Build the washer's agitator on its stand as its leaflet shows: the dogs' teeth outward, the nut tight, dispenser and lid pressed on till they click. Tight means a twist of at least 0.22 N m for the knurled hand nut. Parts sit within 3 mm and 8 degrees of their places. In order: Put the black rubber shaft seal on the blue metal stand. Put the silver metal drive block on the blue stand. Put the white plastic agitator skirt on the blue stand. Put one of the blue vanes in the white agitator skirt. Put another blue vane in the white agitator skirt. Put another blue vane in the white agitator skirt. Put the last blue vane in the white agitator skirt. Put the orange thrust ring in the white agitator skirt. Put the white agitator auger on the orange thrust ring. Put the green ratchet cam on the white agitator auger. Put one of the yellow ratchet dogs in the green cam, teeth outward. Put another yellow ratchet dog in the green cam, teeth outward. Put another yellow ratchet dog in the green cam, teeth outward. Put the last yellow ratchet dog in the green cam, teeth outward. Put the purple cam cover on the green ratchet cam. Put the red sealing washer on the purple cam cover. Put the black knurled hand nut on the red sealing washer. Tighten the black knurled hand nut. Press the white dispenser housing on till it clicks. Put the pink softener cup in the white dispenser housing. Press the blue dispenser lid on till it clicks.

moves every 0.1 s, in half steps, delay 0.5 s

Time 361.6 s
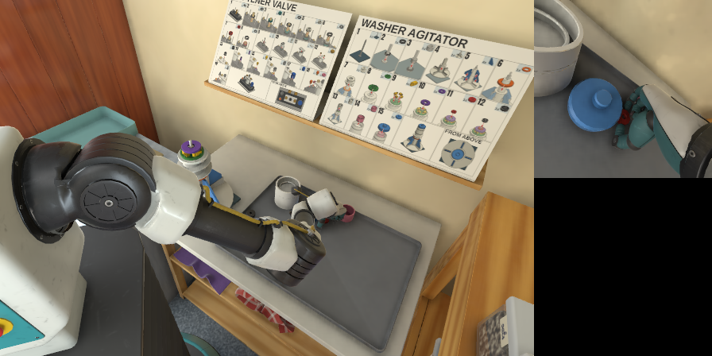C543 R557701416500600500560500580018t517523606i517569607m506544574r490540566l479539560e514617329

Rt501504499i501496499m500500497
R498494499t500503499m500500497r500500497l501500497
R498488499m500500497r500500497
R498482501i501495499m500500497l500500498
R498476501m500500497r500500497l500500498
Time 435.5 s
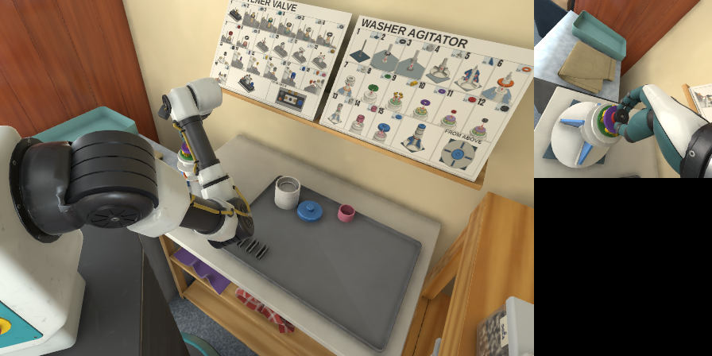C543 R446632436500600500440500580023t515531624i524569625m507569625r490540558l479541553e482630356

R497496497499544498500
R499498498499516498500
hold
hold
R500498500500536500500
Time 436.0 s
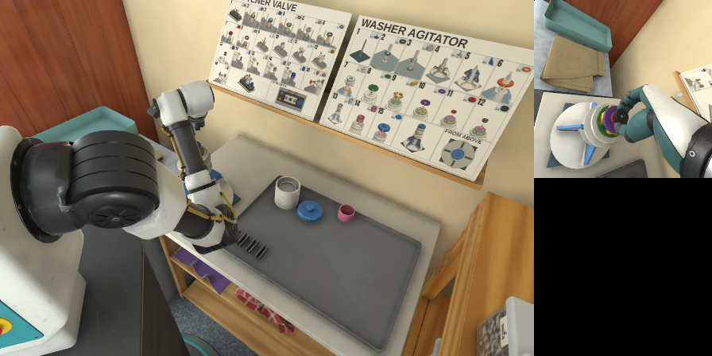C543 R446632435499600501464499593023t514531624i524569625m508569625r490542556l478542551e473634355

R498498501500572500500
R498496499499568498500
R499496498499534498500t510541478m497476489r500501500
R502498499499510498500
hold
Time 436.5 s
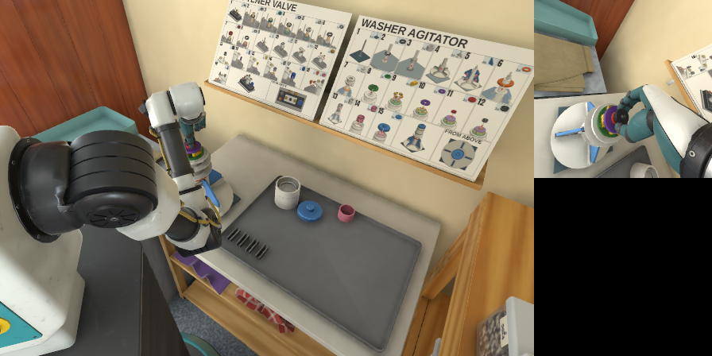C543 R446632435500600501479499598023t513531624i524568625m508569625r490542556l478542551e464636354

hold
R499498498500530500500t512542478i497479493m500478490
R499496498500554500500
R496496499500542500500
hold
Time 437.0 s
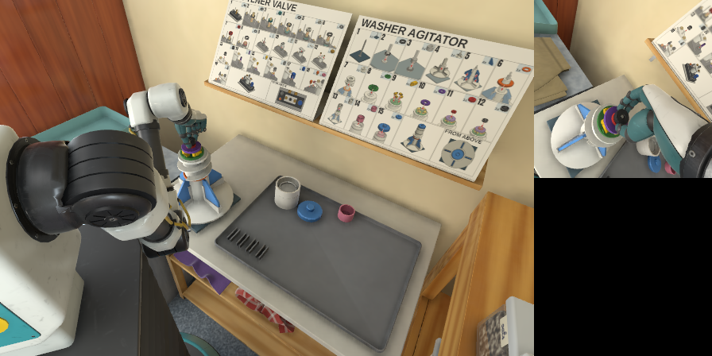C543 R445632436500600500516500599023t512530624i524567625m506568625r490542556l478542551e446637353

hold
hold
R499498498500528500500
R498498499500552500500
R498498499499540498500t513542478
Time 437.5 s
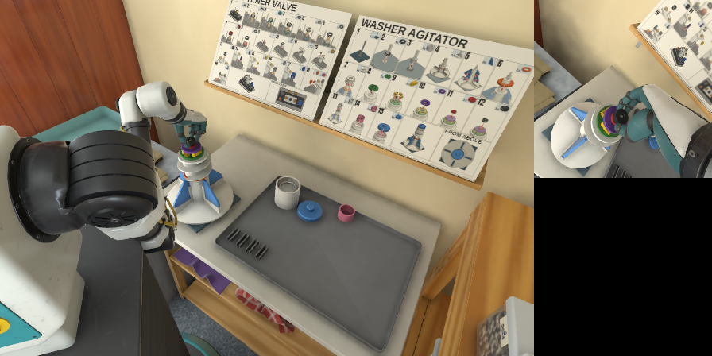C543 R445632436500600500541500591022t513530624i525567625m507567625r490543556l478542551e438636353

hold
hold
R501498498500528500500t516542477m498478489
R499498498500552500500
R499496498500540500500
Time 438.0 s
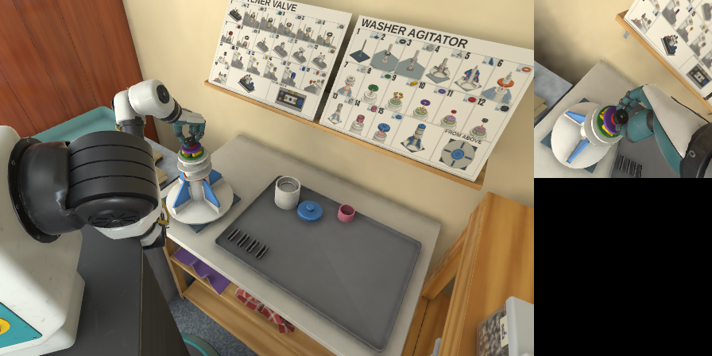C543 R445632436500600501559500580022t511531623i525567625m507568625r490543556l478542551e433634354

hold
R501496498t518542477i495479492m500479490
hold
Rt515533485i496484494m499484493
Rt505512497i498495499m499494498
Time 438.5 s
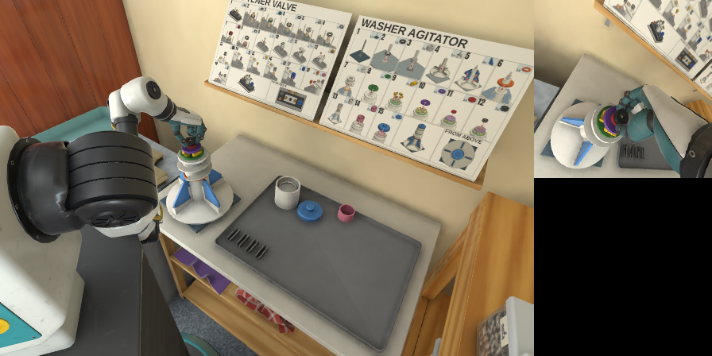C543 R445632436500600501577499564021t510531623i526566625m506567625r490543556l478542551e430632356

Rt500499500i500501500m499501500
Rt500497500i500503500m500503500
Rt501496500i500505500m500505500
R499498496500502500500t504488500i500511500m500511500r500499502l500500503
Rt505488500i499509500m500506500r500498506l500499503
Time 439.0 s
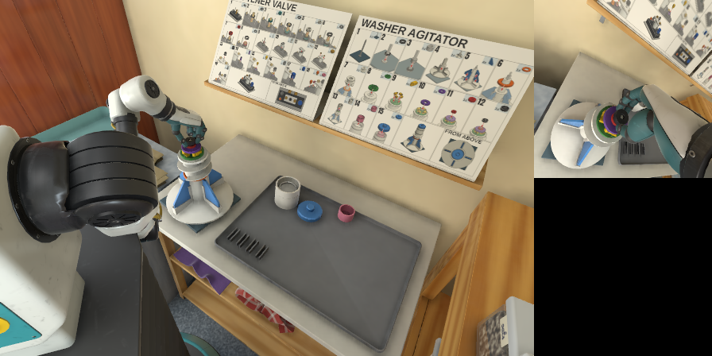C543 R445632436500600501578500562022t510530624i526566625m507567625r490543556l478542551e429632357

Rt504493500i498503500r500500505l501498506
R498494499t502499500m501499500r500499503
R498484499t501502500r500500502l500500503
R497474497r500500502l500500502
R497462497r500500502l500500502
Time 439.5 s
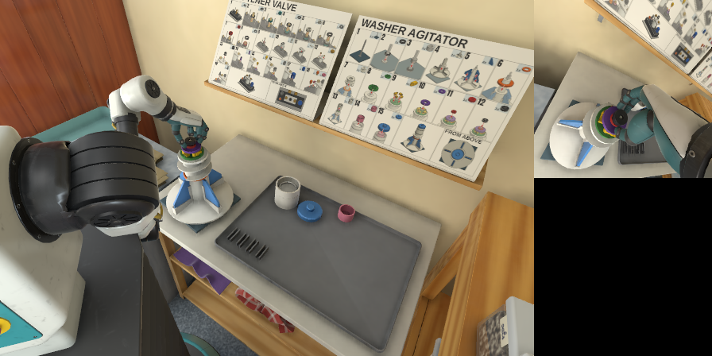C543 R446632436500600501579499561039t511521624i526575625m506575625r490542557l478541552e429632357

R499456498r500500502
R499468498r500500502
Rr500500502
hold
Rr500499501
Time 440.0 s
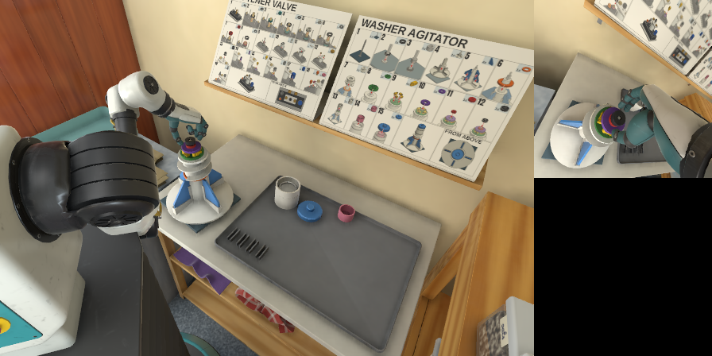C543 R445629436500600501579500561043t514518624i524575625m507576625r490541563l478540558e429631358

R503498497t500494500i500507500m500507500l500499501
R522500498500494500500t500482500i500519500m500519500
R549504499500490500500t501473500i500526500m500529500
R577516501500484500500t501476499i500521500
R596528502500480500500
R602536501500478500500i500505499
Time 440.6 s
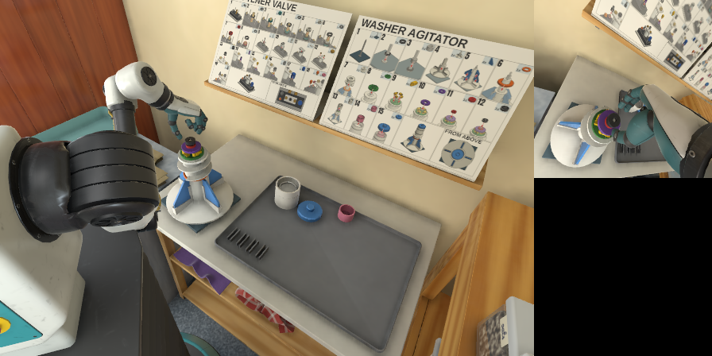C543 R445624436500600501579500561043t515518624i524575625m507576625r490541566l478540559e428629361

R600540501500478500500
R594544501500478500500m500501500
R592548501502478499500
R591552500502478499500
R591554500501478502500
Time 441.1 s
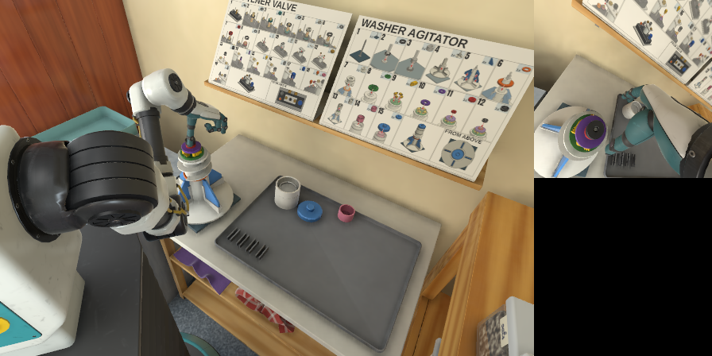C543 R461629437500600500572500570096t515489623i524603625m507605625r490540566l478539560e448633360

R590556502501478502500
R588558503501478502500
R586562503502478499500
R582564504502480499500
R578564503502480501500
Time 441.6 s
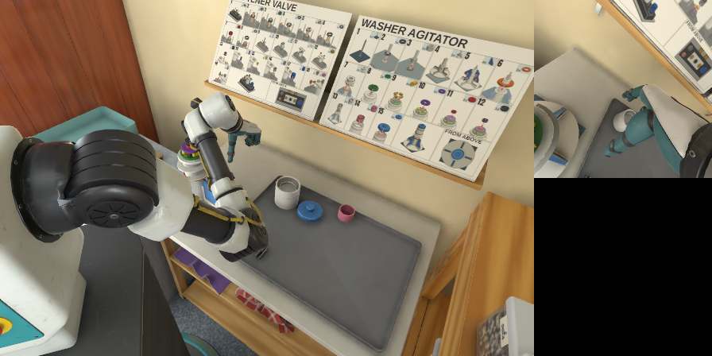C543 R487642437501600500556500583096t515488623i524606624m507606625r490540566l478539560e494629347

R571562503502482501500
R555550503502486499500
R535538501499490498500
R516520500501494498500
R504506499502498499500
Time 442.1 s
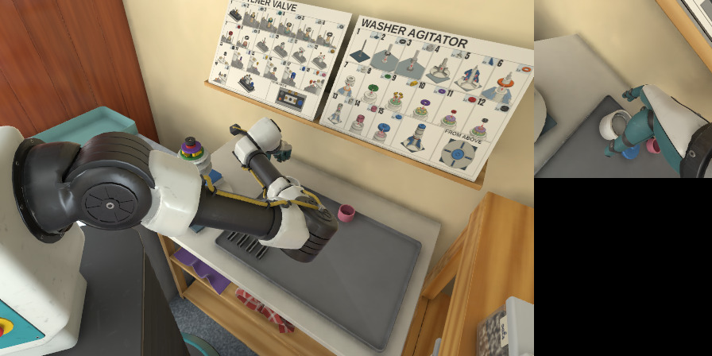C543 R511659438500600499538501593096t515488623i524606624m507606625r490540566l478539560e521607336

hold
hold
R501518502
R501536502
R496534501
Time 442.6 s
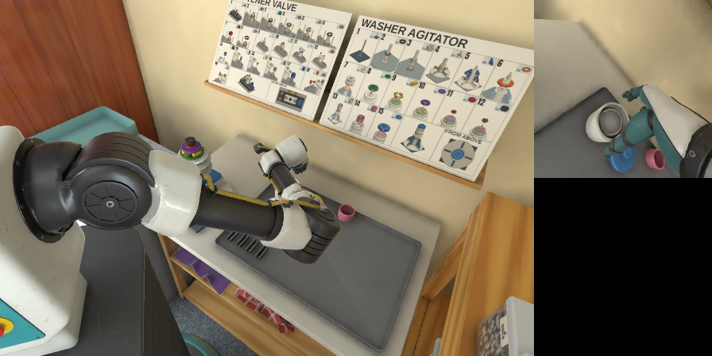C543 R524671439500600499526501597096t515488623i524606624m507606625r490540566l478539560e521607335

R496520501
R498512501
R498508499
hold
hold
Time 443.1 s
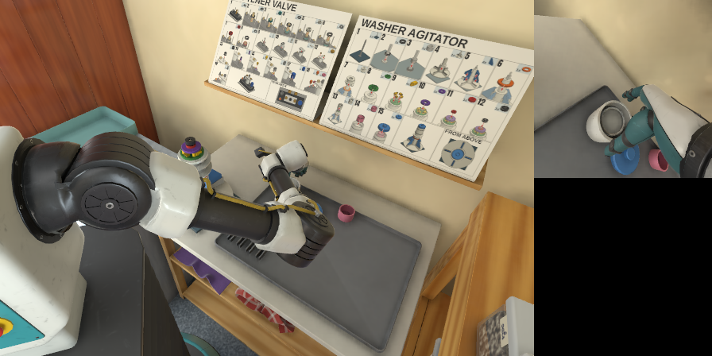C543 R525676439499600500526500597096t515488623i524606624m507606625r490540566l478539560e517611335

Rt500504501i500495501m500495500
hold
Rt499506501i500494501m500494500
Rt499507500i500495500m500495500
Ri500495500m500494500
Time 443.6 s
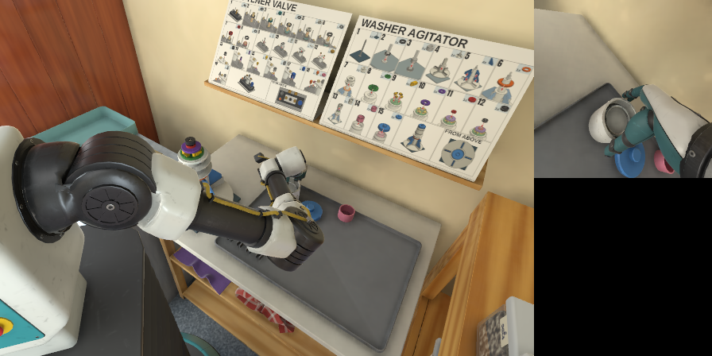C543 R524680439500600500526500597096t515488623i524606624m507606625r490540566l478539560e514615336

Rt500505500i500496500m500495500
Rt500499500i500496500m500495500
Ri500501500m500499500
Rt501521501i499492501m500492500r500500499l501501498
Rt502541498i499484501m499484499r500500497
Rt503554491i498475500m499476497l501501497
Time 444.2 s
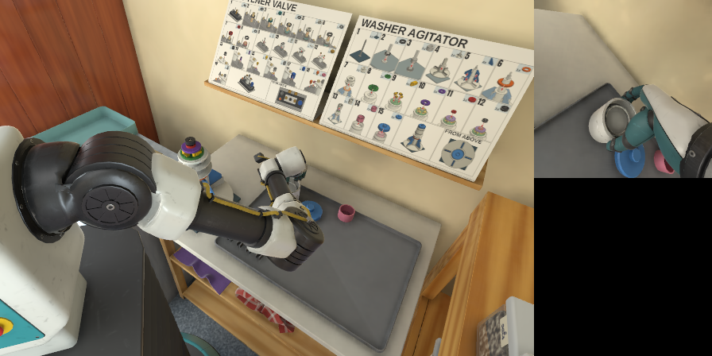C543 R524680439500600500526500597086t515497624i524596626m507598625r490540566l478539560e514615336

R499490498t503551492i498474500r500500497
R499482498t502550491i498473499m500474496r500500497l501500498
R498470501r500500497l500500498
R498464499m500474497r500500497l500500498
R498458499
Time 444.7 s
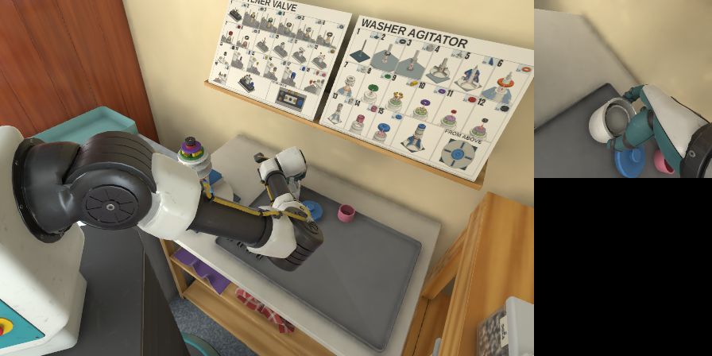C543 R524680439500600500526500597081t515500624i524595626m506595625r490540565l479539559e514615336

R498456499r500501497l500501498
R498470501
hold
Rr500501498l500501498
hold
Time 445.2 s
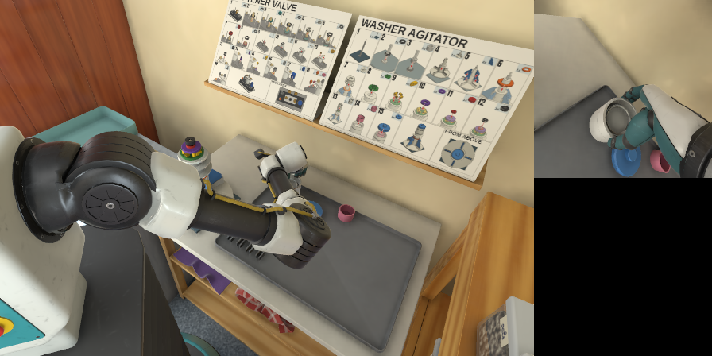C543 R524675439500600500526500597079t515501625i524595626m506595625r490540561l479540555e518611335

R496492499500498500500
R483478505500492500500r499501499l500500499
R468458511500486500500
R449438518500478500500
R437424522500472500500
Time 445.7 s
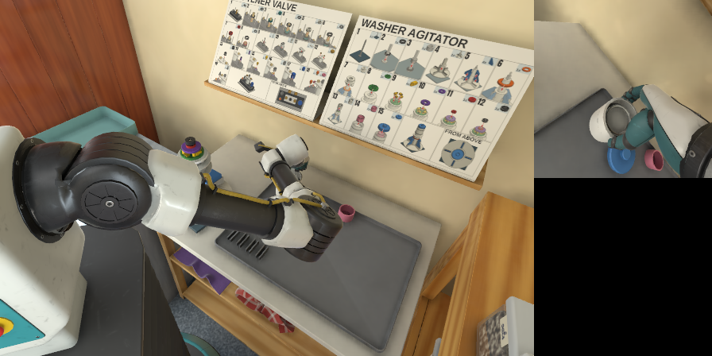C543 R525670439500600500526500597079t515501625i524595625m506595625r490541557l478541552e521606335

R431416521500470500500
R433416519500470500500
R432416517500470500500
R431416515498470501500
R431416513498470501500
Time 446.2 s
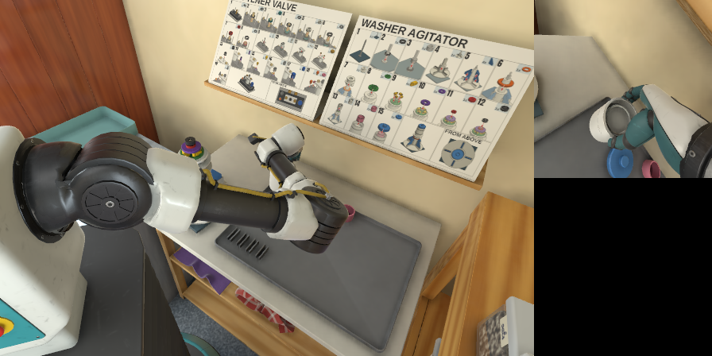C543 R517660442500600500513500599079t515501625i524595625m506595625r490542556l478542551e523602337

R430418511501470502500
R430420509501470502500
R427420506500470500500
R424418502500470500500
R423422499500470500500
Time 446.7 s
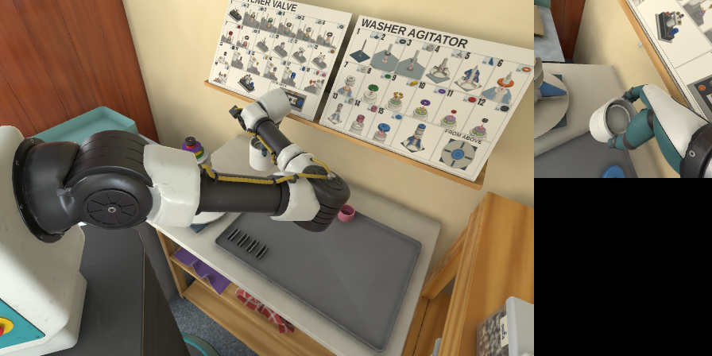C543 R499639447500600499485501599079t515501625i524595625m506595625r490542556l478542551e524595344

R419426493498470501500
R416432488498470501500
R411442479500470500500
R408454469500470500500
R409476457500470500500
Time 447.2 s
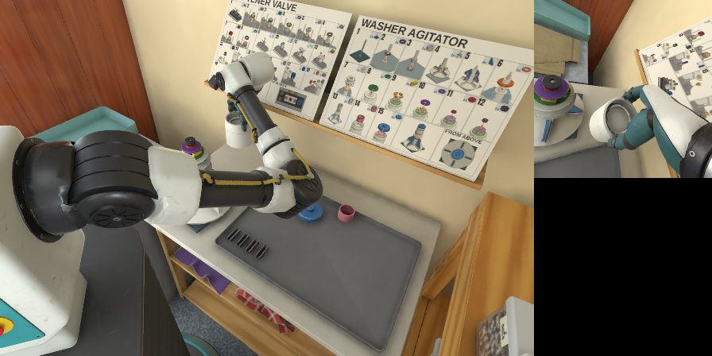C543 R480618449500600500459500591079t515501625i524595625m506595625r490542556l478542551e515602357

R417502448500472500500
R440532455498478501500
R462552467499484502500
R483556482
R494546493500498500500
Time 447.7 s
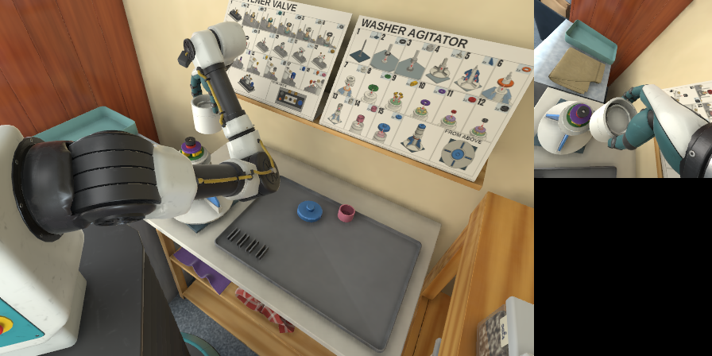C543 R457604444500600499435501576079t514501625i524595625m506595625r490542556l478542551e495609372

R498524499
R498506499
hold
hold
R500504500
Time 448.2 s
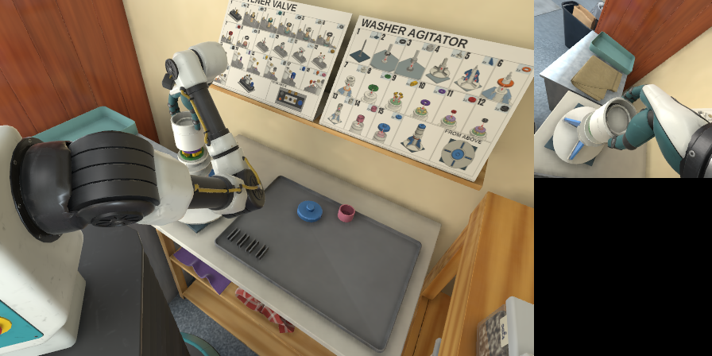C543 R446615435500600499424501565079t514501625i524595625m506595625r490542556l478542551e487619368

R502512499502500501500
R500514500
R499512498
R498510499
R497508497
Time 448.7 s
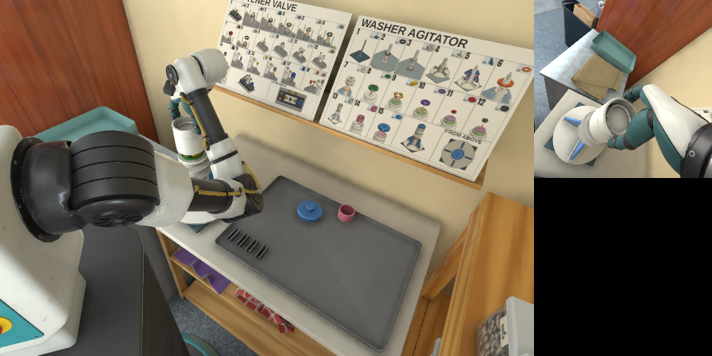C543 R445617436500600499424501565079t514501625i524595625m506595625r490542556l478542551e486621367

R497506497
R498506499
hold
hold
hold
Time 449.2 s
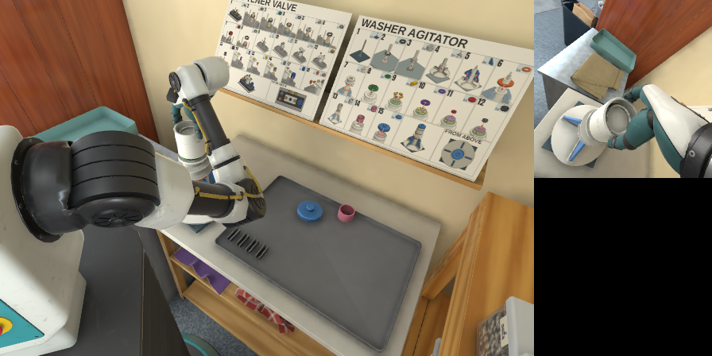C543 R446622436500600500424500565079t514501625i524595625m506595625r490542556l478542551e488622364

R497500497
R497504497t502549491m501474496r500501500
R498506499
R498506499
R498510499
R499510498
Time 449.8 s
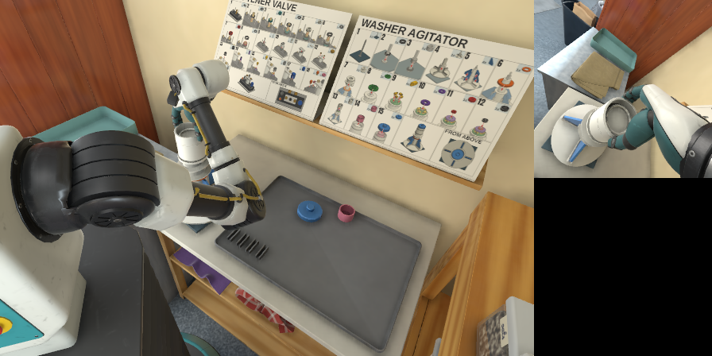C543 R446623436499600500424500565079t514501625i524595625m506595625r490542556l478542551e487623363

R499510498
hold
hold
R499504498
R499498498
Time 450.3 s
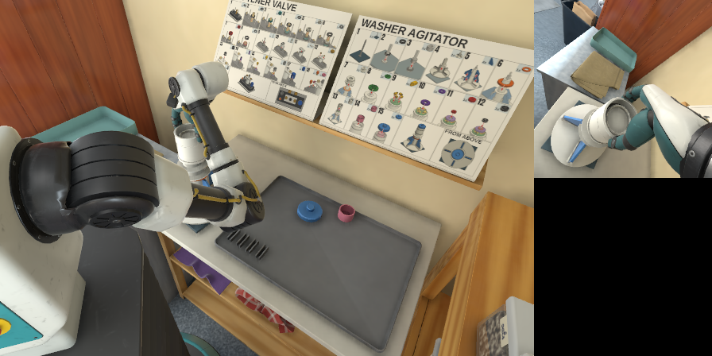C543 R446624436500600500424500565079t514500624i524594626m507595625r490543556l478542551e487624362

R499492498
R499488498
hold
Rt504549491i497473499m500474497
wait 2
R498494499
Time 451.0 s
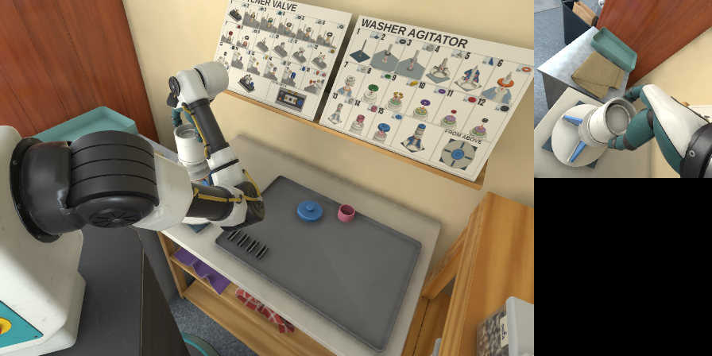C543 R446624436500600499424500565079t514501624i524594625m507595625r490543556l478542551e487623363

R498498499t503537496i497479500m499480498
Rt501513501i499493501m500493500
Rt500499500i500501500m500501500
Rt500497500i500503500m501503500
Rt499496500i500505500m501505500
